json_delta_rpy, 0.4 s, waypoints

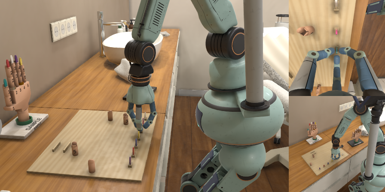R 270 242 37, 0 1 -100, -85 52 0, 15, tips 0 -16 146, 13 8 147, -14 8 146. Base. Camera 150 1108 482, 12 -93 -36, -99 -12 -1

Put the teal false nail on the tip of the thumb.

{"arm": {"position": {"x": 0.0, "y": 0.1, "z": 0.2}, "grip": 0.01, "thumb": {"thumb_x": 0.0, "thumb_y": 8.5, "thumb_z": 0.1}, "index": {"index_x": -7.2, "index_y": -4.1, "index_z": 0.2}, "middle": {"middle_x": 6.2, "middle_y": -3.2, "middle_z": 0.2}}, "base": {"forward": 0.1, "left": 0.0, "turn_left": 0.0}}
